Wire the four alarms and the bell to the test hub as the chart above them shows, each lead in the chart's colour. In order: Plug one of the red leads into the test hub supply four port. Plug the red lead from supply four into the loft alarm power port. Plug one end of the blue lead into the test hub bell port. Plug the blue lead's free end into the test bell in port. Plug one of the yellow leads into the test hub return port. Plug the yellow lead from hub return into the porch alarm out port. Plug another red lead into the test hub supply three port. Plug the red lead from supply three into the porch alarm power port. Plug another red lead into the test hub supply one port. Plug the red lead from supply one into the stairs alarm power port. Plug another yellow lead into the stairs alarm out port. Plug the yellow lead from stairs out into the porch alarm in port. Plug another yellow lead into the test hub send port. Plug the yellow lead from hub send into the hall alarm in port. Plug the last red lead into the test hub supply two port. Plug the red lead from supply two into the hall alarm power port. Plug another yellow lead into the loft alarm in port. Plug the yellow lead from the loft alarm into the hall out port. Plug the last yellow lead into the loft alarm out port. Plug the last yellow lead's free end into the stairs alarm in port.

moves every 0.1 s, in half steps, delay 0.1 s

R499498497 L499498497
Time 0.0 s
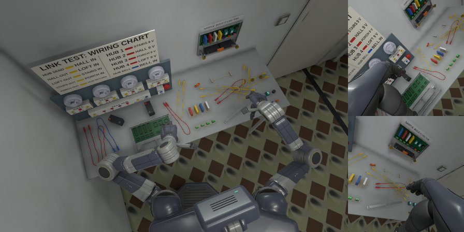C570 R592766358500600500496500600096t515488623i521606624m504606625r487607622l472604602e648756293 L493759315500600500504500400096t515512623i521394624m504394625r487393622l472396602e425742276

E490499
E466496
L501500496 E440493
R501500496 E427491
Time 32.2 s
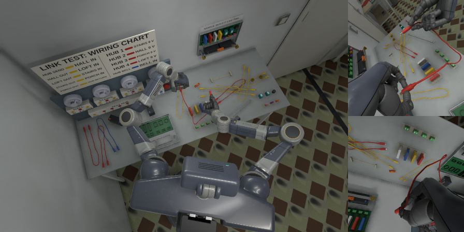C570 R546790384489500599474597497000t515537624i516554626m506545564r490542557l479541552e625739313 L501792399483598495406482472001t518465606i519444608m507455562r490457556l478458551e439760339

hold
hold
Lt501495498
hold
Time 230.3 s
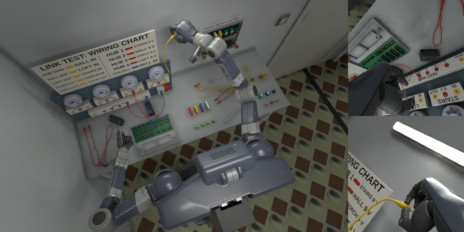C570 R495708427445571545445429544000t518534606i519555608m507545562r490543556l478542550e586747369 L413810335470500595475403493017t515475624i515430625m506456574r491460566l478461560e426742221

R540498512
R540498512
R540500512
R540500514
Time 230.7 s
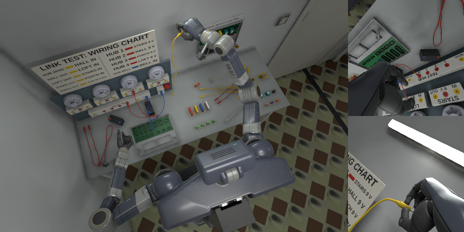C570 R503708431445571545445429544000t518534606i519555608m507545562r490543556l478542550e590749369 L414810335470500595475403493017t515475624i515430625m506456574r491460566l478461560e426742221

R540498514
R540498514e520498499
R540498512
R540498512
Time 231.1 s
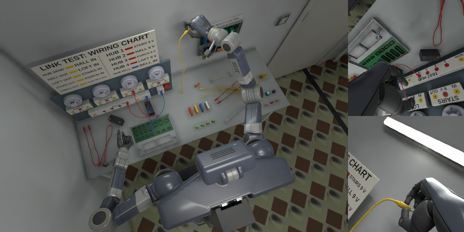C570 R510708434445571544445429544000t518534606i519555608m507545562r490543556l478542550e593749369 L413810335470500595475403493017t515475624i515430625m506456574r491460566l478461560e426742221

R540500514
R534506512
R527510508
R518522504
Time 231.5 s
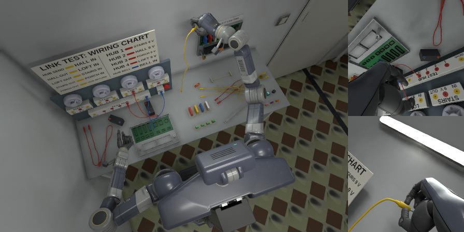C570 R518709437445571544445429544000t518534606i519555608m507545562r490543556l478542550e597750369 L414810335470500595475403493017t515475624i515430625m506456574r491460566l478461560e426742221

R508532501
R503536499
R503538499
R503538499
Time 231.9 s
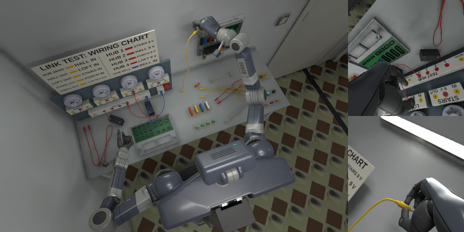C570 R520716438445571545445429544000t518534606i519555608m507545562r490543556l478542550e599758369 L414810336470500595475403493017t515475624i515430625m506456574r491460566l478461560e426742221

R503538499
R503538499e512526496
R503538497
R503538497
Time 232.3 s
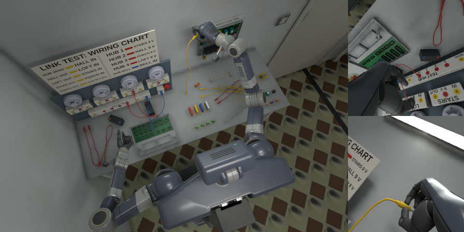C570 R520724438445571545445429544000t518534606i519555608m507545562r490543556l478542550e601763368 L414810336470500595475403493017t515475624i515430625m506456574r491460566l478461560e426742221

R503538499
R501536498
R501534498
R503526499
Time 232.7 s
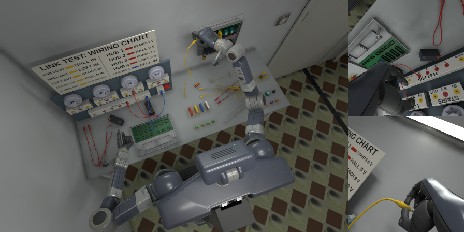C570 R520734438445571545445429544000t518534606i519555608m507545562r490543556l478542550e602771366 L414810336470500595475403493017t515475624i515430625m506456574r491460566l478461560e426742221

R503516499
hold
hold
hold
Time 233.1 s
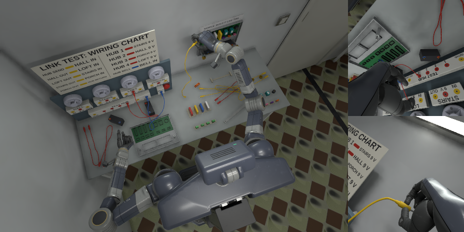C570 R520737439445571545445429544000t518534606i519555608m507545562r490543556l478542550e603773366 L414810336470500595475403493017t515475624i515430625m506456574r491460566l478461560e426742221

hold
hold
hold
hold
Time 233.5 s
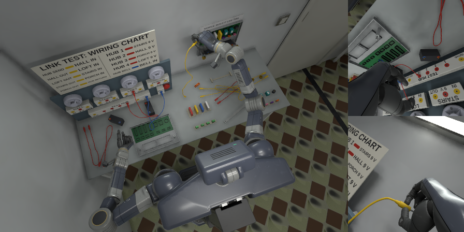C570 R520737439445571545445429544000t518534606i519555608m507545562r490543556l478542550e603773366 L414810336470500595475403493017t515475624i515430625m506456574r491460566l478461560e426742221

hold
hold
hold
hold
